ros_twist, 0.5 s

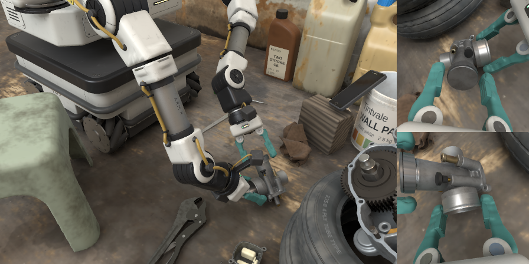R 572 -79 39, 33 66 -67, 89 -45 0, 47. L 548 -17 85, 69 -28 -66, -66 -61 -43, 49. Camera 795 -548 600, -50 61 -61, 78 63 -1

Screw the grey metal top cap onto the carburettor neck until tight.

right_twist: {linear: {x: 0.000, y: 0.000, z: 0.000}, angular: {x: 0.00, y: 0.00, z: 0.00}}
right_gripper: {position: 0.037}
left_twist: {linear: {x: 0.000, y: 0.001, z: 0.000}, angular: {x: -0.41, y: 0.17, z: 0.38}}
left_gripper: {position: 0.041}
